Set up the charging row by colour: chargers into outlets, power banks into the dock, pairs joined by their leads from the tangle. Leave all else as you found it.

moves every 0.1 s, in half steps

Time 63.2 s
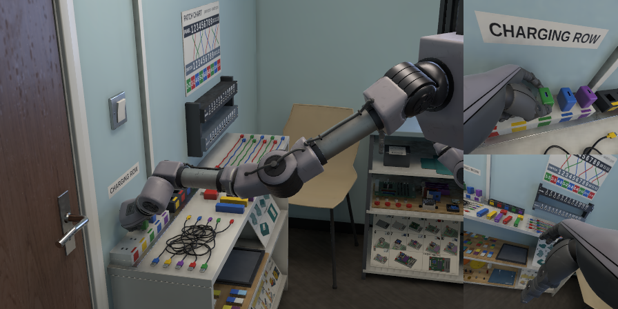C520 R610656707462591485417474549096t515488623i526605624m505606625r484606622l460602603e676658639 L432675610519574565598494479009t521463625i524412626m505466576r489467567l474468561e524621554

hold
hold
Lt501510500i501490500
Lt501515500i501489499
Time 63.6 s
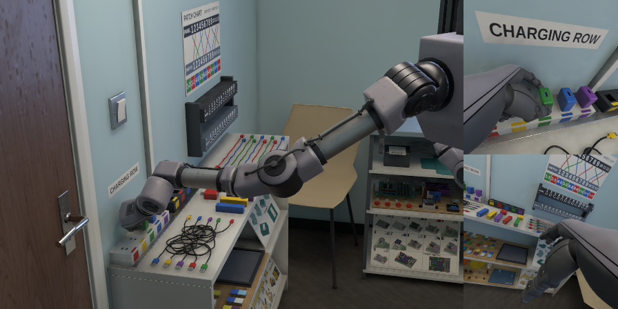C520 R610656707462591485417474549096t515488623i526605624m505606625r484606622l460602603e676658639 L432675610519574565598493479013t521466625i525409626m505466576r489467567l474468561e524621554

Lt501519500i501486499
Lt500507501i502485497
L498498501t500495500i501486496
Lt499491500i501490496
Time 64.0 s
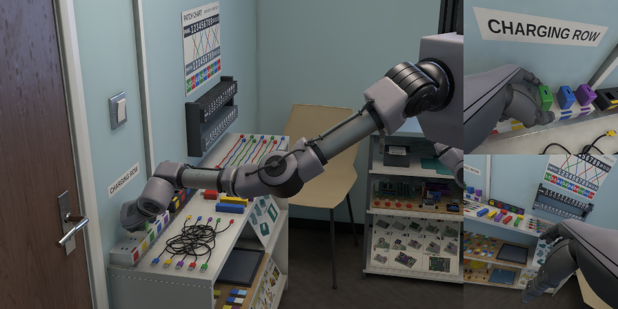C520 R610656707462591485417474549096t515488623i526605624m505606625r484606622l460602603e676658639 L433676610519574565598493479025t521474626i525403626m505466576r489467567l474468561e525621554

Lt499493500i501493496
Lt500496500i501495497
Lt500498500i500497497
Li500496499
